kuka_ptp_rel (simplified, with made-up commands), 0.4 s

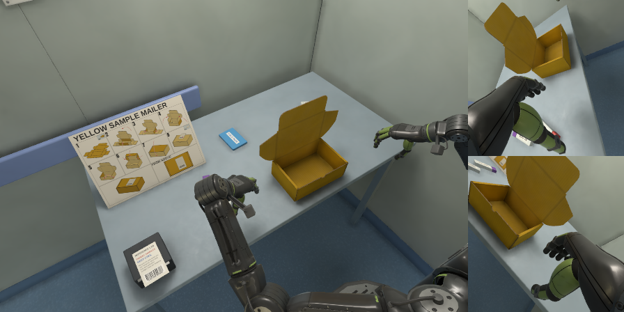R joints 30 39 -10 132 47 -94 21, 445 -204 932, 17 8 -98, 92 34 18, 63, tips 15 8 124, 21 85 125, 4 86 125, -12 86 121, -27 88 109. L joints 58 50 -27 75 92 -96 -52, 523 343 937, 1 -3 -100, -38 92 -3, 96, tips 15 13 123, 21 -106 124, 4 -106 125, -13 -106 122, -27 -101 104. Torso joints 340. Base. Camera 123 569 1687, 59 -30 -75, -50 -87 -5

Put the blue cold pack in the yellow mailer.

R: PTP_REL {A1 -0.02, A2 0.03, A3 0.04, A4 0.11, A5 0.02, A6 -0.04, A7 0.06}
L: PTP_REL {A1 4.52, A2 -2.37, A3 -1.96, A4 -7.99, A5 -1.16, A6 -3.97, A7 -6.90}
